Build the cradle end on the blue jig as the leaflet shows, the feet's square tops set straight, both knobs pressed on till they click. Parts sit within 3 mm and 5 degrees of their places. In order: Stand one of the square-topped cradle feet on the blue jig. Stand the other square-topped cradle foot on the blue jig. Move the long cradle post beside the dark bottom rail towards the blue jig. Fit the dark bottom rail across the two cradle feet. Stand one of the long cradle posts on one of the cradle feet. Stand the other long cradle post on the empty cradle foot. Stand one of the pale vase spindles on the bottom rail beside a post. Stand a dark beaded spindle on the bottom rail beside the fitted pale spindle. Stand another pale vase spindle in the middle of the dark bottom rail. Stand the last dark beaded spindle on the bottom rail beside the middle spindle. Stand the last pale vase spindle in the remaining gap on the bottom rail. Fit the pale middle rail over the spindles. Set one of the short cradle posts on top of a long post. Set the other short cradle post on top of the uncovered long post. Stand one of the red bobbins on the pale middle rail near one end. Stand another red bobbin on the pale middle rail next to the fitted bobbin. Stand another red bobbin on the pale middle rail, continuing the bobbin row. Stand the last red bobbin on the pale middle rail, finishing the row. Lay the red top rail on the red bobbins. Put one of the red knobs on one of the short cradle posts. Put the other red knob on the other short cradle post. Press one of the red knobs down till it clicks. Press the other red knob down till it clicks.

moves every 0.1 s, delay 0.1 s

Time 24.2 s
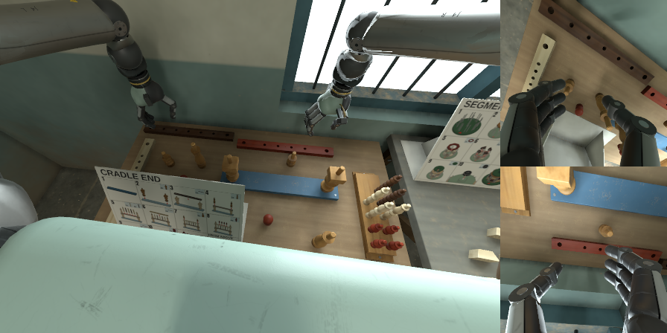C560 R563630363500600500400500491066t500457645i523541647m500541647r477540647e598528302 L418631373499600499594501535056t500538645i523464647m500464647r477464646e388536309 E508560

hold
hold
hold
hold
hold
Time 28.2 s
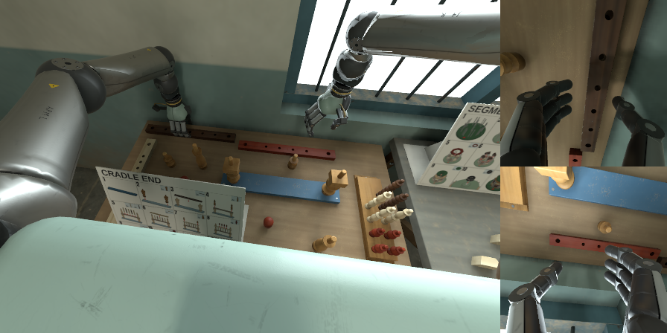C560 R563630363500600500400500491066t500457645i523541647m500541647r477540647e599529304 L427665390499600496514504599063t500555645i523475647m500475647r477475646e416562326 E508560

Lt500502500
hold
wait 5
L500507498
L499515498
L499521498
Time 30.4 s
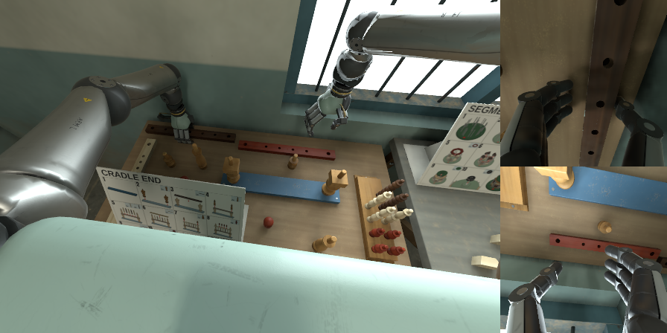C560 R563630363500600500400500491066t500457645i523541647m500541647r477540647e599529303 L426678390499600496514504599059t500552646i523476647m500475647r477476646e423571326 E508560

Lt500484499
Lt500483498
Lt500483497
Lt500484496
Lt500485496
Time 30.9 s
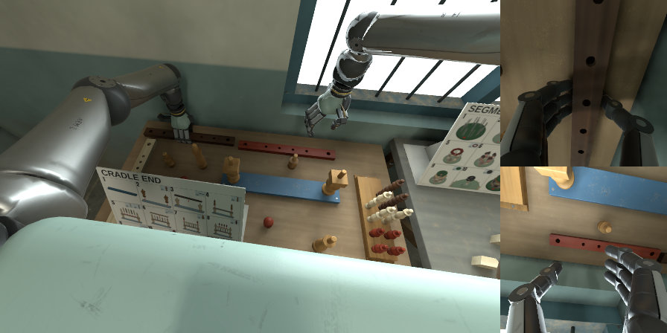C560 R563630363500600500400500491066t500457645i523541647m500541647r477540647e599529303 L426678390499600496514504599040t500533645i523475647m500475647r477475647e423571326 E508560

Lt500486497m500502499
Lt500489499i500504500m500504499r500504500
Lt500491500i500507499m500507498r500507499
L501497497t500492500i500509498m500509498r500508498
L502486497t500491500i500509498r500509498
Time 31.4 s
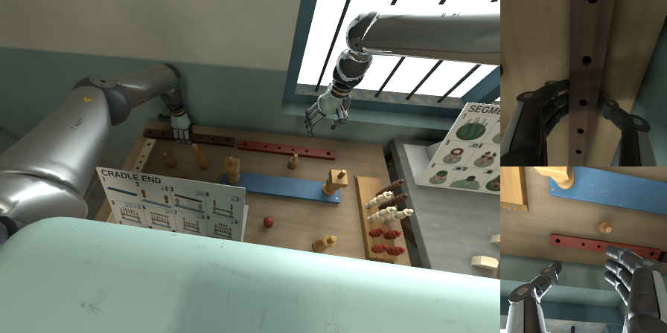C560 R563630363500600500400500491066t500457645i523541647m500541647r477540647e599529304 L426678390499600496514504599038t500528645i523473647m500473647r477473647e423571326 E508560

L505474496
L517467489
L529465480
L537465476
L540468475e494480500
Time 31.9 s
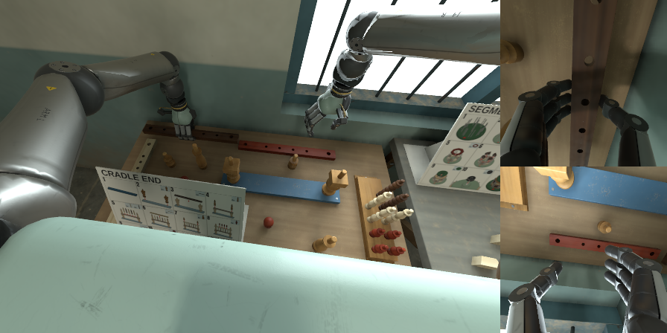C560 R563629363500600500400500491066t500457645i523541647m500541647r477540647e599528303 L434666386499600496514504599038t500530647i523475647m500475647r477475647e413562325 E508560

L542470474e501478503
L541470474e506473505
Re497502502 L541471474e511474505
L541470474e515474504
L540472473499500500500e518477505
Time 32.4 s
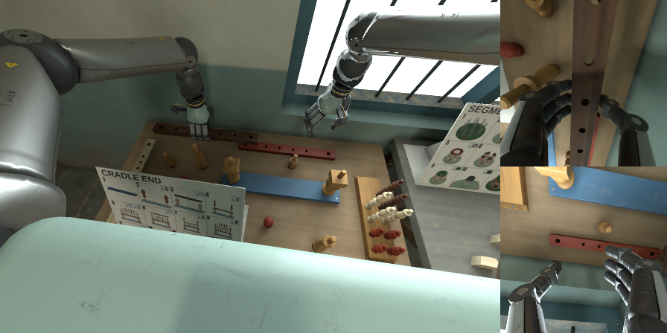C560 R563630363500600500400500491066t500457645i523541647m500541647r477540647e598529303 L455650373499600497514503599038t500530647i523475647m500475647r477475647e411549325 E508560

L541471474e522474505
L542472474e524478505
L542475472e525480504
L544478471499500500500e529482504
L545483472e532487504
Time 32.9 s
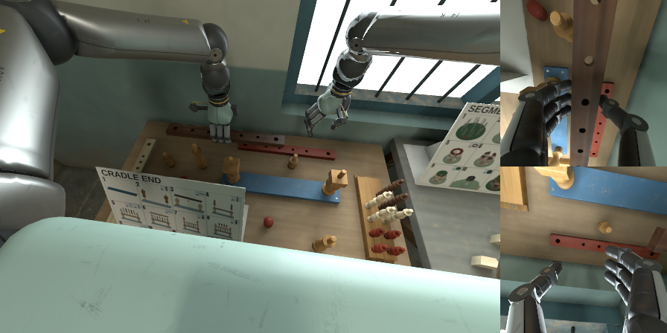C560 R563630363500600500400500491066t500457645i523541647m500541647r477540647e598529304 L477636359498600496513504599037t500530647i523475647m500475647r477475647e420536327 E508560

L545487471e532494504
L546487471e535489502
L545488471e538486500
L545488470e539491499
L546488470e539496498
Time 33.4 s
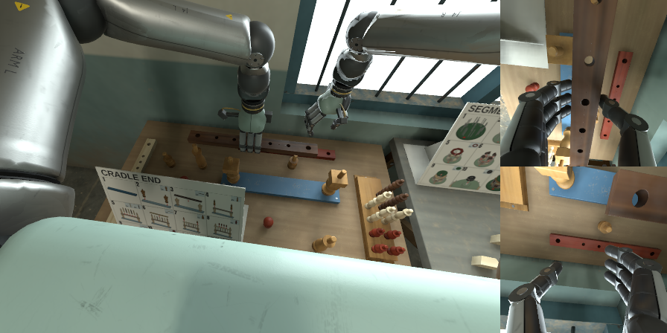C560 R563630363500600500400500491066t500457645i523541647m500541647r477540647e598529304 L502629345498600496513504599037t500530647i523475647m500475647r477475647e438529328 E508560

L544489472499500499500e538498497
L540491474
L534496477
L521505485
L509512492
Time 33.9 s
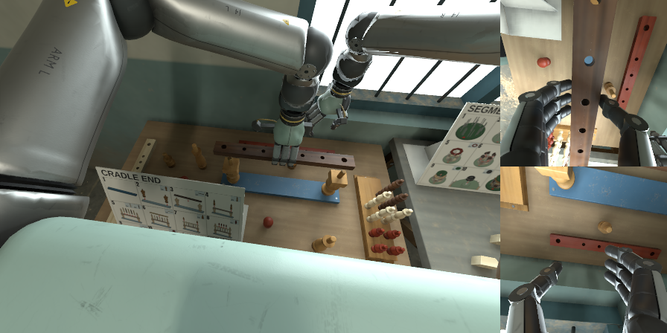C560 R563630363500600500400500491066t500457645i523541647m500541647r477540647e598529304 L525625331499600496513505599037t500530647i523475647m500475647r477475647e457527327 E508560

L502510497
hold
hold
hold
hold
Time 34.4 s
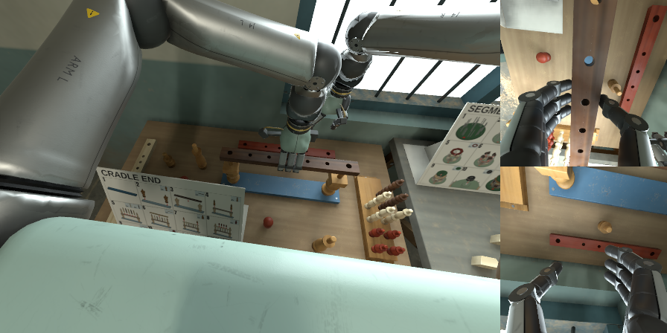C560 R563630363500600500400500491066t500457645i523541647m500541647r477540647e598529304 L528629329499600495513505599037t500530647i523475647m500475647r477475647e461530327 E508560

hold
L498499500
hold
hold
L498498499
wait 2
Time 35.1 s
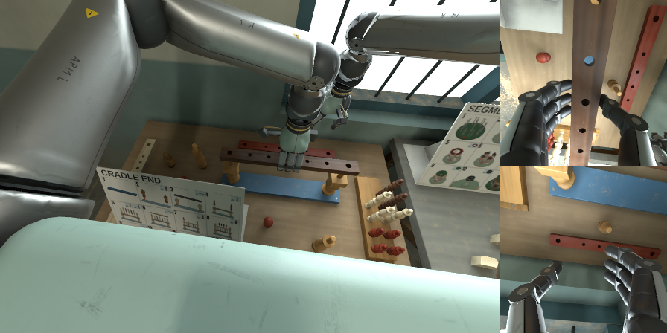C560 R563630363500600500400500491066t500457645i523541647m500541647r477540647e598529304 L527629330499600495513505599037t500530647i523475647m500475647r477475647e460530327 E508560

L499500499501500500500
L499501498503501500500
L498502497504501500500
L498501497504500500500
L498503497
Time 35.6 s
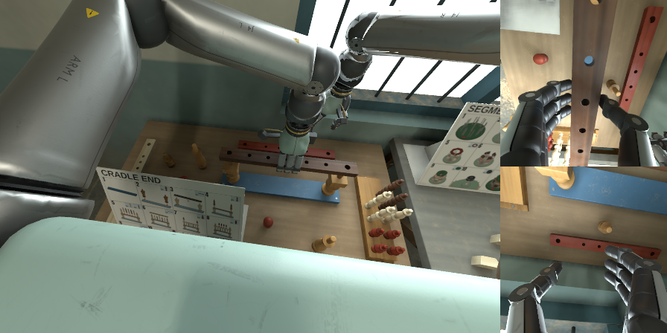C560 R563630363500600500400500491066t500457645i523541647m500541647r477540647e598529304 L527630329499600499514501599037t500530647i523475647m500475647r477475647e460530327 E508560

L499505498501500499500
L499508499501500499500
L499508500
L499505499
hold
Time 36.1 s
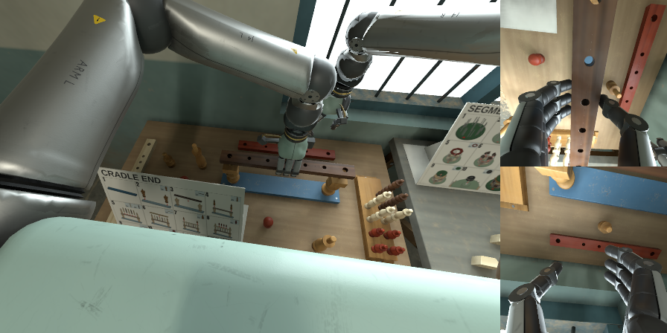C560 R563630363500600500400500491066t500457645i523541647m500541647r477540647e598529304 L527634329499600501514499599037t500530647i523475647m500475647r477475647e461532327 E508560

hold
hold
L499503499
L499508499
L499510499501500500500
L499509499
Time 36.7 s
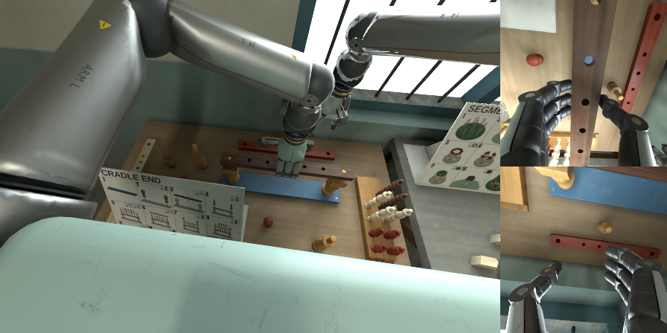C560 R563630363500600500400500491066t500457645i523541647m500541647r477540647e598529304 L527637329499600502514499599037t500530647i523475647m500475647r477475647e461534328 E508560

L499509499
L499508499
L499505499
hold
hold
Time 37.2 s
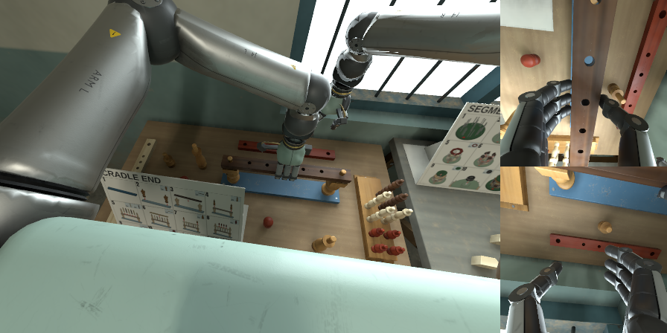C560 R563630363500600500400500491066t500457645i523541647m500541647r477540647e598529304 L527641329499600502514498599037t500530647i523475647m500475647r477475647e462537328 E508560

Lt500495498i500500499m500501500r500500499
Lt500498499i500501500m500501500r500501500
L498499499t500501500i500500501m500499500r500499500
Li500500501
L499499499t500501500i500499500m500499500r500499500
L499498499t500501500m500499500r500499500
L499492499t500503500i500497499m500497500r500497500
L499484499t500506499i500494500m500494500r500494500
L499477499i500491500m500491500r500491500
L500474499m500492500
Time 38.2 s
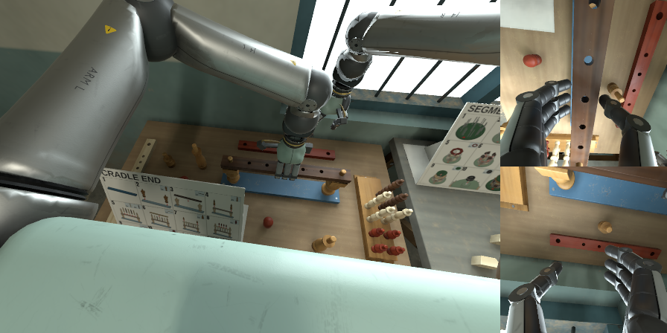C560 R563630363500600500400500491066t500457645i523541647m500541647r477540647e598529304 L527638329499600502514498599045t500535647i523472647m500471647r477471647e461535328 E508560

L499477499499500500500t500502499m500495500e498484497
L499483499t500500499
L499490499499500500500
hold
hold
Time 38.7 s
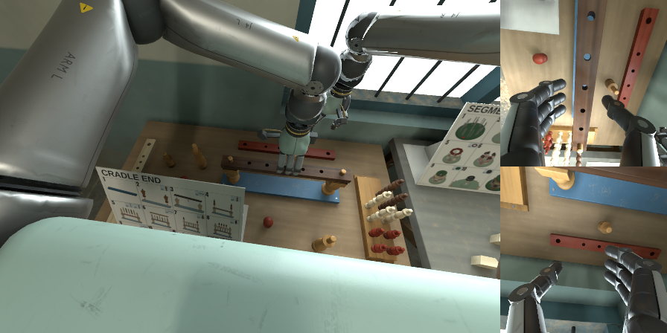C560 R563630364500600500400500491066t500457645i523541647m500541647r477540647e598529304 L527628329499600501514499599056t500538645i523465647m500464647r477465647e460528327 E508560

hold
L499499499
R499495499e498498502 L499495499e502497500
R499487499e498490502 L499488499e502490500
R499479499e497482502 L499480499e502482500
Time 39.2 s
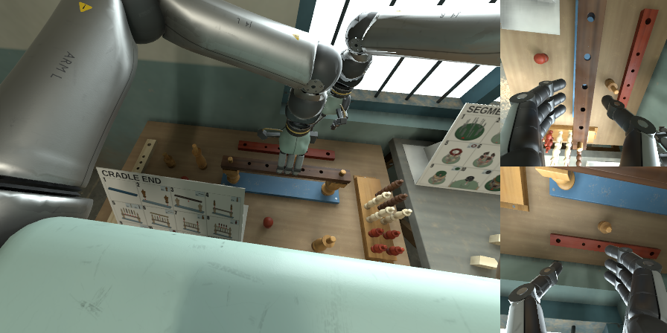C560 R563630363500600500400500491066t500457645i523541647m500541647r477540647e598530304 L527628329499600501514499599056t500538645i523465647m500464647r477465647e460529327 E508560

R499474498e497478501 L499475499e501478500
R499470498e498476501 L499471499e500475499
R499473499e497478501 L499473499e501477500
R499477499e497479502 L499477499e501479500
R499479499e497480502 L499479499e501480500
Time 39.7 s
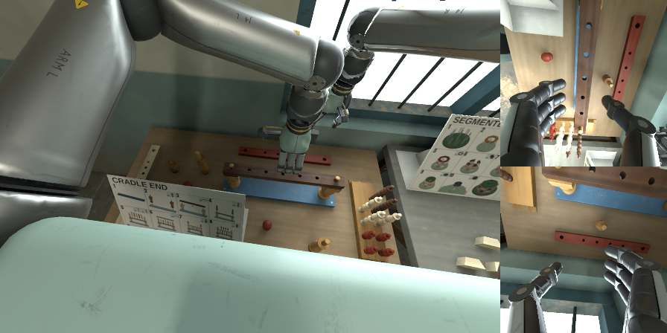C560 R563628364500600500400500491066t500457645i523541647m500541647r477540647e598529304 L527626329499600501514499599056t500538645i523465647m500464647r477465647e460528327 E508560

R499478499e497481502 L499478499e501481500
R499480499e497482502 L499480499e501482500
R499485499e497485503 L499486499e502485501
L499493499
hold
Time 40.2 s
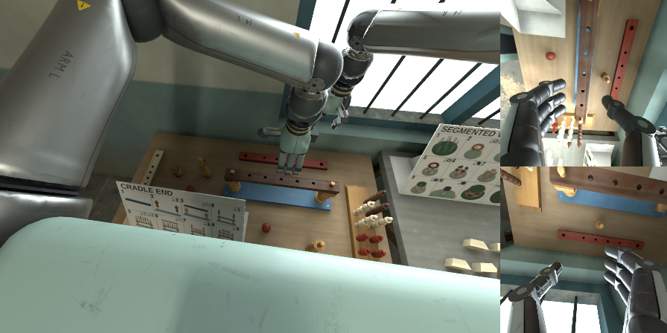C560 R563629364500600500400500491066t500457645i523541647m500541647r477540647e598529304 L527627329499600501514499599056t500538645i523465647m500464647r477465647e460529327 E508560

hold
R499497499
hold
B499500500
B491499500
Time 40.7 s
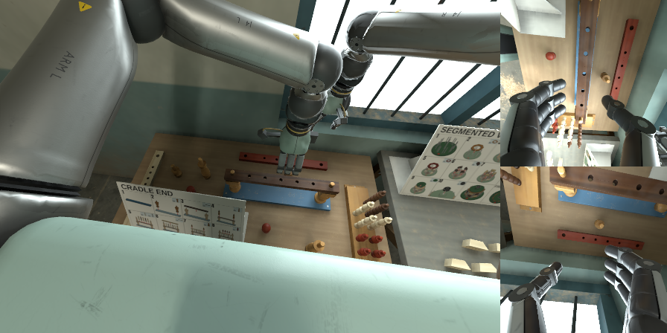C560 R563629363500600500400500491066t500457645i523541647m500541647r477540647e598528304 L527627329499600501514499599056t500538645i523465647m500464647r477465647e460528326 E508560

R499499499 B478499500
B468498501
B470498501
L498497495 B482499500
hold
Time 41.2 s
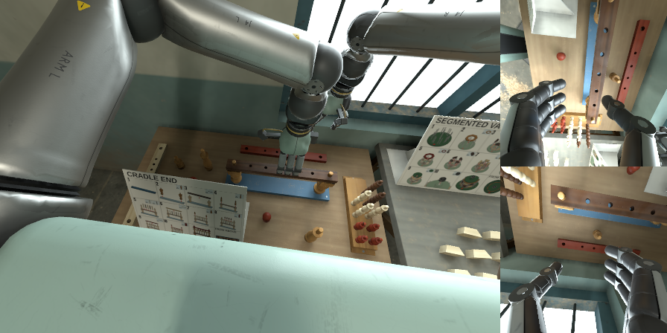C560 R563628363500600501400500491066t500457645i523541647m500541647r477540647e599528306 L527627329499600502514498599056t500538645i523465647m500464647r477464647e460528329 E508560

hold
hold
hold
hold
hold
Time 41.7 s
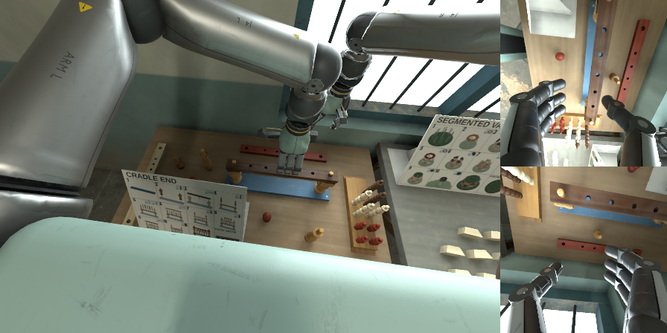C561 R563630363500600499400500491066t500457645i523541647m500541647r477540647e597529302 L527628328499600500514500599056t500538645i523465647m500464647r477464647e460528324 E508560

hold
hold
hold
R499504490t500501500i500499500m500499500r500499500 L490504506t500499500i500501500m500501500r500501500
R498506476t500504500i500496500m500496500r500496500 L479506508
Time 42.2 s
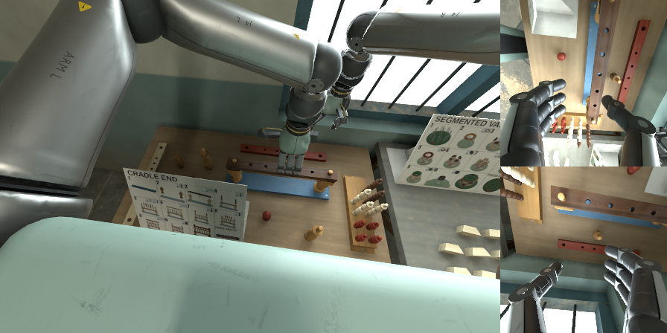C560 R563630363500600500400500491066t500457645i523541647m500541647r477540647e598529304 L527628329499600501514499599056t500538645i523465647m500464647r477464647e460528326 E508560

R498509464i500495500m500495500r500495500 L468509511
R497512456500499501500t500505500i500495500m500495500 L462511515499500500500
R497515452t500501500i500499500m500499500r500499500e523506486 L457514519
R497515453t500506499i500497499m500497499r500497499e519504487 L457515520
R498515452t500502500i500499500m500499500r500499500 L456516521
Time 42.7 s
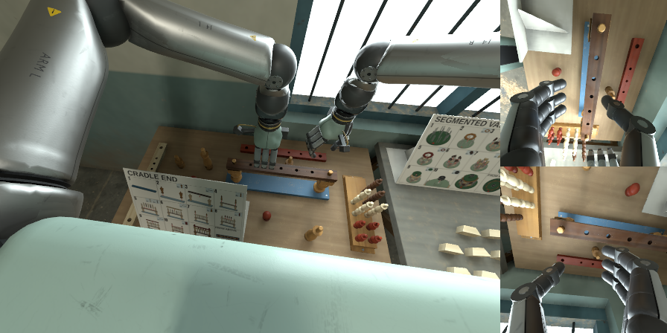C560 R562637342499600500401499490058t500461646i523536647m500536647r477536647e609531297 L508634338499600500514500599054t500537645i523465647m500465647r477465647e445531329 E508560

R498515452500499501500t500504499i500498499m500498499r500498499 L456515521
R498516451t500500499i500500501m500499500r500501500 L457514520499500500500e470505498
R498516451t500500499i500500501r500501500 L457514520
R498516451499499500500t500499500i500501500r500501500 L457514520
R498515453 L457515520
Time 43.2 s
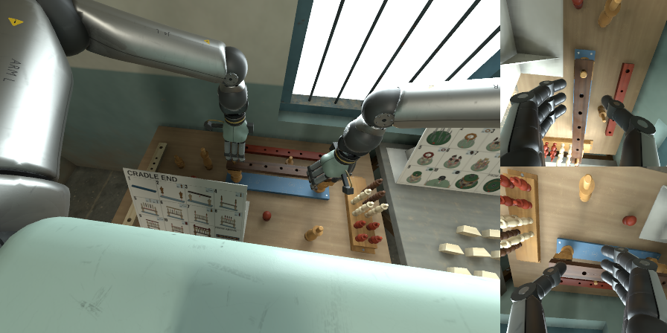C560 R562645317498600500401498489053t500464644i523535647m500535646r477535647e620536290 L485642349499600498514502599054t500537645i523465647m500465647r477465647e427534329 E508560

R498516452i500500499m500501500e513522490 L457515520
R498516452500499501500 L457515521499499500500
R498515455 L457515520
R499516459e509525491 L458515520
R499517471e507526492 L460515519e483514495
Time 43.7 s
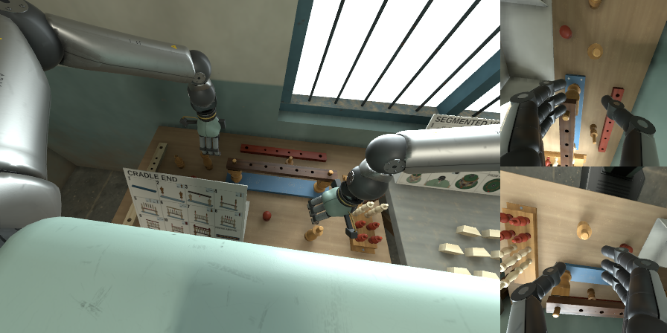C560 R561654292497600500401497487054t500463645i523535646m500535646r477535646e626546284 L462651360499600497513504599054t500537645i523465647m500465647r477465647e413539326 E508560

R499516484 L464515517e489515497
R499510494 L474516511500500501500e495515499
L486516506e500513501
L494509502e502508501
Le502502501
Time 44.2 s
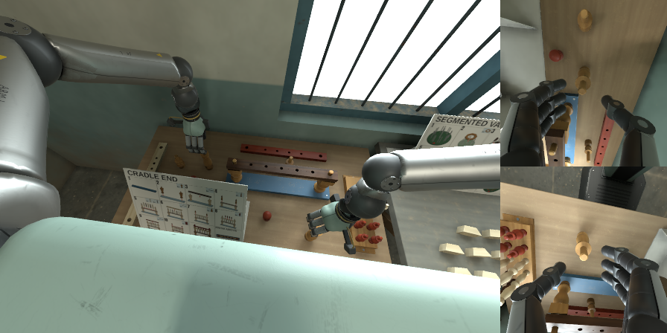C560 R561660286497600500401497487054t500463645i523535646m500535646r477535646e628554282 L448659366499600496513504599054t500537645i523465647m500465647r477465647e408545324 E508560

L501498499
hold
hold
hold
R499499499
L501499499
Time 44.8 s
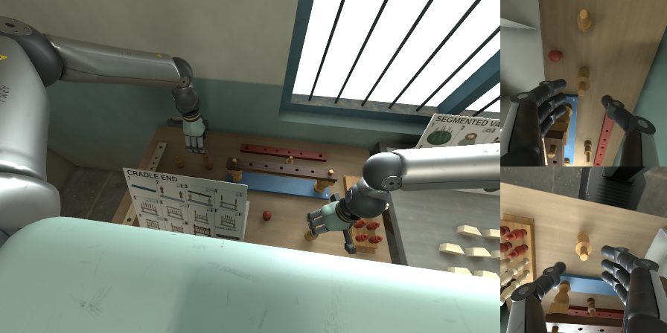C560 R561659286497600500401497487054t500463645i523535646m500535646r477535646e628554282 L448659367499600496513504599054t500537645i523465647m500465647r477465647e408545324 E508560

hold
hold
hold
R499510498 L500510497
R500521497499500501500 L499520495500500499500
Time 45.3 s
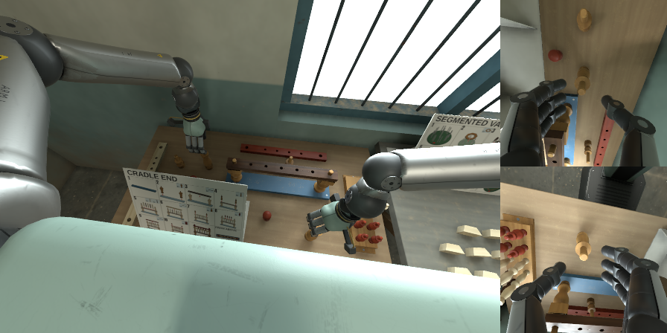C560 R561660286497600500401497487054t500463645i523535646m500535646r477535646e628554283 L449660367499600496513504599054t500537645i523465647m500465647r477465647e408545324 E508560

R500527497 L499526496
R500527498500500500500 L500526498
R500525499 L500525499
R500520500e500519494 L500520499
R500511499 L500511499
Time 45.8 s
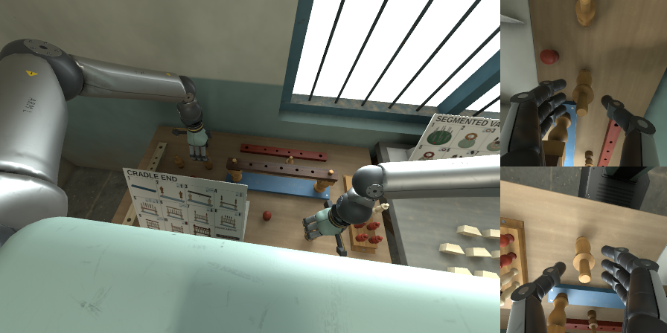C560 R561674285497600499401497487054t500463645i523535646m500535646r477535646e627563282 L448674366499600496513504599054t500537645i523465647m500465647r477465647e410554325 E508560

hold
hold
hold
Rt500509500i500494500m500494500r500494500
Rt500510500i500496501m500496501r500496501
Rt500510500m500496501r500496501
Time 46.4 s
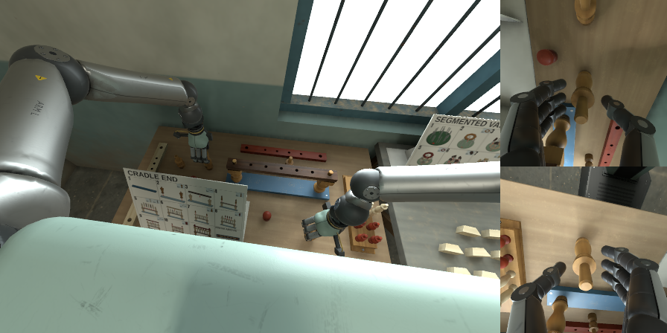C560 R561676285497600499401497487053t500464645i523535646m500535646r477535646e627567281 L448676366499600496513504599054t500537645i523465647m500465647r477465647e411556325 E508560

Ri500496501m500496501r500496501
Ri500495501m500495501r500495501
Ri500495500m500494500r500494500
Ri500494500m500494500r500494500
Ri500494500m500493500r500493500
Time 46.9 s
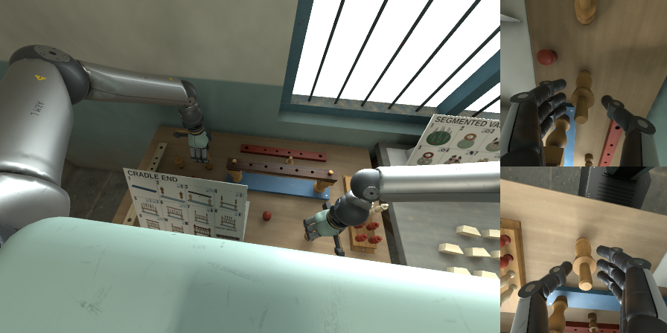C560 R561676285497600499401497487036t500474645i523528648m500527648r477528648e627567281 L448676366499600496513504599054t500537645i523465647m500465647r477465647e411556325 E508560

Ri500494500m500494500r500494500
Ri500494499m500493499r500493499
Ri500494499r500493499
Rt500502500i500494499r500493499
Rt500503500i500494500r500494499 Lt500489500i500507500m500507500r500507500
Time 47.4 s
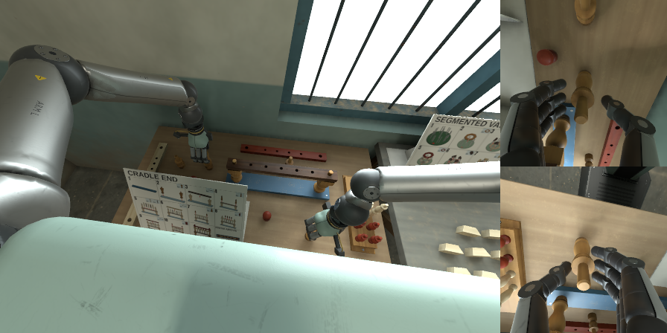C560 R561676285497600499401497487032t500473645i523519647m500523648r477518647e627567281 L448676366499600496513504599054t500537645i523465647m500465647r477465647e411556325 E508560

Rt500504500i500494500r500493499 Li500504501m500504501r500504501
Rt500505499i500494499r500493499 Li500505501m500505501r500505501
Li500505501m500505501r500505501
Li500506500m500506500r500506500
Li500507500m500506500r500506500
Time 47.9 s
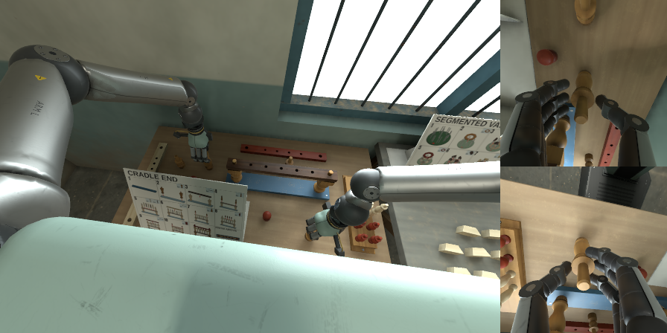C560 R561676285497600499401497487032t500473645i523511646m500523648r477509646e627567281 L448676366499600496513504599039t500527645i523471648m500470648r477471648e411556325 E508560

Li500507499m500507499r500506499
Li500507499m500507499r500506499
Lt500499499i500507499m500507499r500506499
Li500506499m500507499r500506500
Lt500498498i500506499r500505500
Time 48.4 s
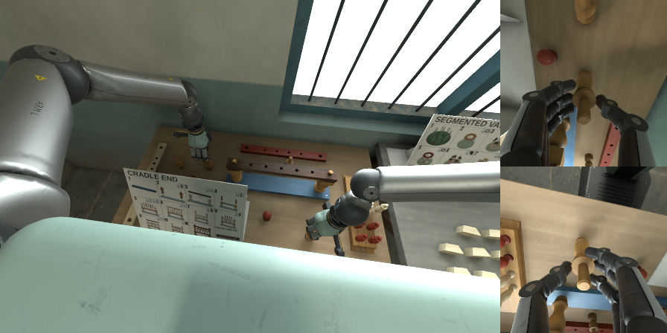C560 R561676285497600499401497487032t500474645i523511646m500523648r477508646e627567281 L448676366499600496513504599032t500527645i523480647m500477648r477479647e411556325 E508560

Lt500496498i500506499r500506500
Lt500494498i500506499r500506499
R500498499 L500498499t500493498i500506499r500507499
R500487500 L500488498
R501475504 L502476498
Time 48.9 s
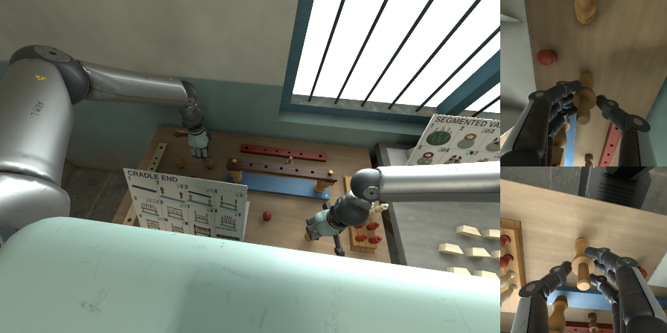C560 R561676285497600499401497487032t500474645i523511646m500523648r477508646e627567281 L448676366499600496513504599032t500527644i523489646m500478648r477487646e411556325 E508560

R504466515 L508466495
R508462526 L515461490
R511461534 L521458488501500500500
R512461537 L524457487t500499501i500507498r500505498
R512462537e500473501 L524458486t500499502e503489500
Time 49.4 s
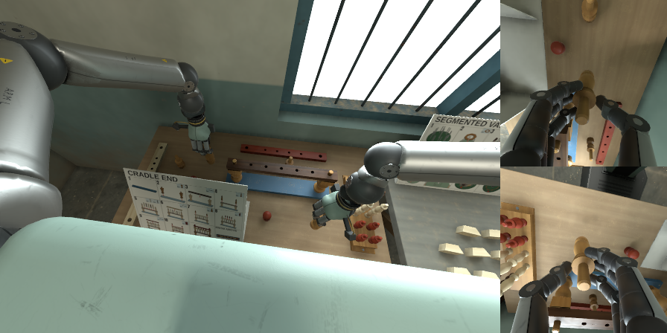C560 R564659296497600499401497487032t500474645i523511646m500523648r477508646e630555279 L455659363500600497513503599031t500527644i523490646m500477648r477491646e408546324 E508560

R512462538e499474502 L524458486500500500500i500507497e506479500
R512462539e496476503 L524458485t500495502i500508497
R511463537e492473506 L525458485t500492500i500508497r500502500
R511462537e489471508 L527461484500500500500t500489497i500507497r500502500
R511463537499500500500e487469509 L529465483501500500500
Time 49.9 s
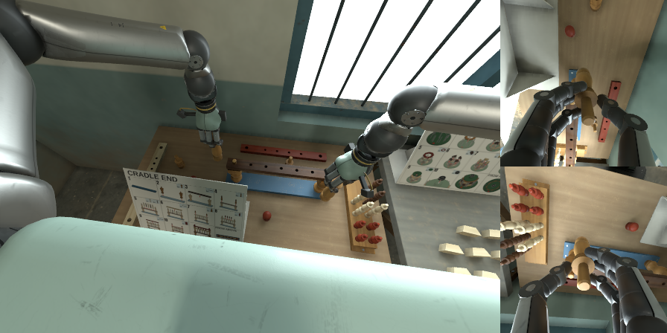C560 R570638317497600499401496487032t500474645i523511646m500523648r477508646e629540280 L468636356500600498513502599032t500529647i523496644m500479648r477495644e410534324 E508560

R511468535e485471510 L529473483
R510475532e487480510 L526482484t500499497i500499500r500501499e521482502
R506492523 L518496489i500498501r500502499e518488502
R503508512 L509508494t500500497i500498501r500502498e511500503
R501509504 L503509496t500496497r500502498
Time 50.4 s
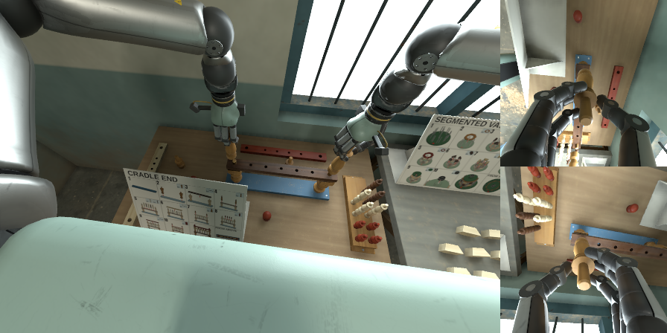C560 R575625335496600498401496487032t500474645i523511646m500523648r477508646e624529284 L482625348499600500513500599032t500529645i523495644m500479648r477496644e419525325 E508560

L500503498t500493498
Lt500490498r500501500
hold
hold
Lt500498502i500503499r500500501
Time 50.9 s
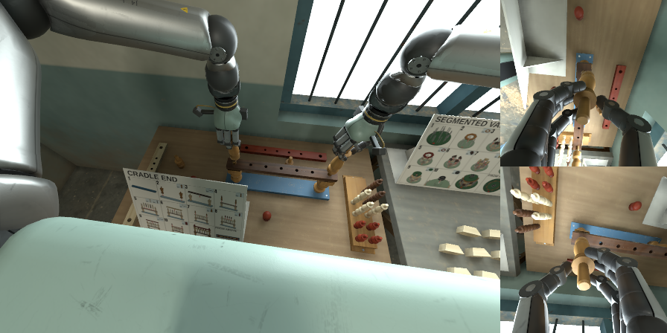C560 R576627336496600498401496487032t500474645i523511646m500523648r477508646e623530284 L483627347500600499513501599031t500527644i523494645m500478648r477495644e420526325 E508560

R500502499501500499500 L499500500t500497503i500506498r500501501
R500506497 L499501499499500500500t500496503i500507497
R500508496501500500500 L499501498497500501500t500494501i500507496r500502500
R500509497501500500500 L499501498497500501500t500492499i500506497
R500510498 L499502498497500501500t500492497i500505497r500502498
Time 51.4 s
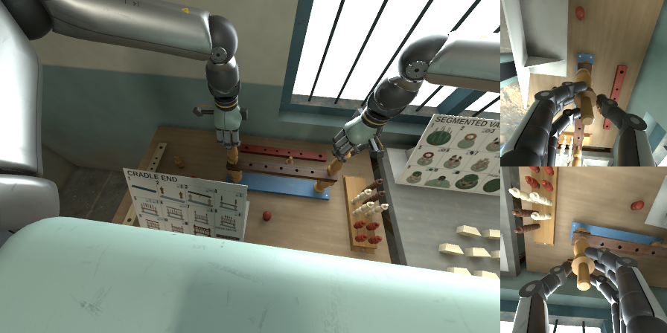C560 R576629335497600499401497487032t500474645i523511646m500523648r477508646e624531284 L483628347499600497513503599032t500528647i523496644m500479648r477496645e421527325 E508560

R499511499 L499502497497500501500
R499509499 L499503498
L499504499
L499506499
R500500499 L499508499
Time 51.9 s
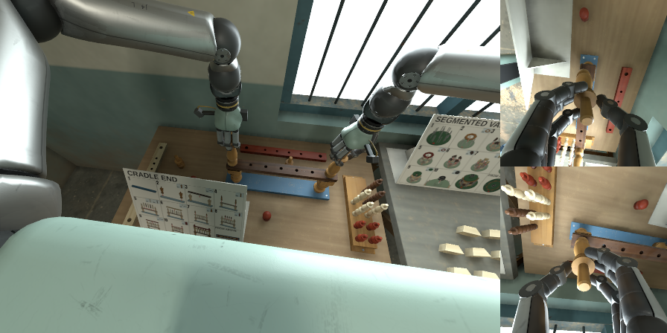C560 R576634335497600499401497487031t500474645i523511646m500523648r477508646e624534285 L483629347498600493513507599031t500528646i523497643m500479648r477496644e422528326 E508560

L499511498
L499511499t500499498i500496503m500503499r500499501
R499500499 L499509499t500501498i500494503
Lt500503497i500492503
L499500499500500500500t500503498i500496501m500504499
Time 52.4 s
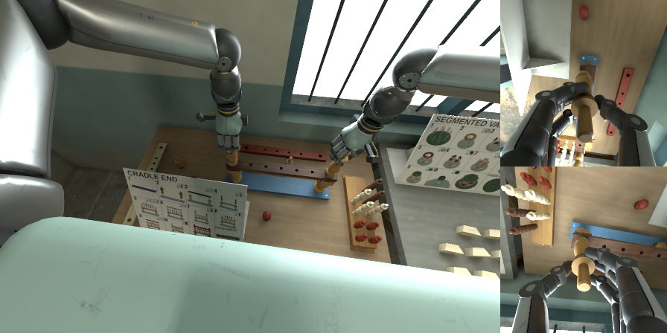C560 R576634335497600499401497487031t500474645i523511646m500523648r477508646e624534285 L483634347498600493513507599026t500525645i523497644m500481647r477496644e423531327 E508560

Lt500501501i500501500
Lm500502500
hold
Rt500500499i500495499m500496499r500497499
Rt500500499i500498500m500499500r500499500 L500496500
